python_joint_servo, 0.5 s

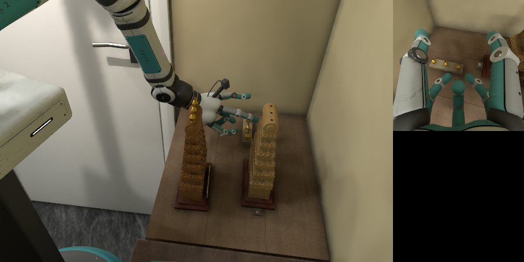R joints -70 64 96 53 -40 125, 410 579 88, 70 40 -59, -12 -75 -65, 75, tips 0 -94 146, 86 -28 147, 13 18 147, 12 -17 93, -22 -7 147. Torso joints 781. Base. Camera 623 -163 753, -31 67 -67, 91 42 0
arm.servo_j([-1.217, 1.121, 1.681, 0.923, -0.699, 2.182])
arm.gripper.move(0.075)
arm.move_thumb(0.000, -0.094, 0.146)
arm.move_index(0.086, -0.028, 0.147)
arm.move_middle(0.013, 0.018, 0.147)
arm.move_ring(0.012, -0.017, 0.093)
arm.move_little(-0.022, -0.007, 0.147)
torso.move(0.781)
base.move(0.000, 0.000, 0.000)

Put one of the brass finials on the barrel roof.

arm.servo_j([-1.165, 1.283, 1.468, 0.911, -0.653, 2.135])
arm.move_thumb(0.000, -0.093, 0.146)
arm.move_index(0.085, -0.028, 0.147)
arm.move_middle(0.013, 0.018, 0.146)
arm.move_little(-0.021, -0.007, 0.147)
